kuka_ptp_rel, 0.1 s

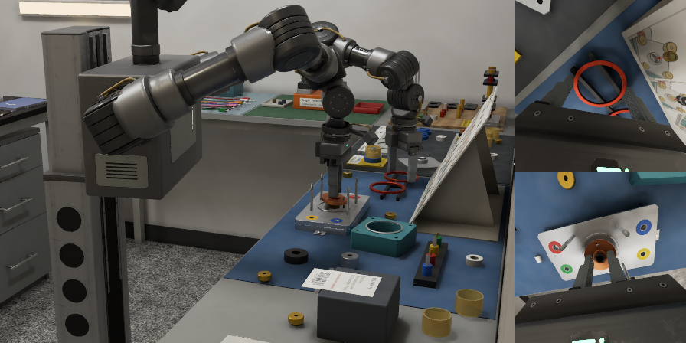R joints 118 -3 -114 95 -62 26 18, 489 4 67, 0 0 -100, -17 -98 0, 26. L joints 108 24 -124 65 -72 26 -20, 644 315 26, 0 0 -100, 50 -87 0, 91. Torso joints 578. Base. Camera 591 -1594 566, -17 95 -28, 98 17 0

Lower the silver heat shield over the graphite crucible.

R: PTP_REL {A1 0.74, A2 0.14, A3 0.35, A4 0.01, A5 -0.29, A6 0.72, A7 -0.07}
L: PTP_REL {A1 1.08, A2 -0.21, A3 -1.43, A4 0.60, A5 0.83, A6 1.10, A7 0.67}
L: GRIP(87.8)
SET_torso({t1 1.7})
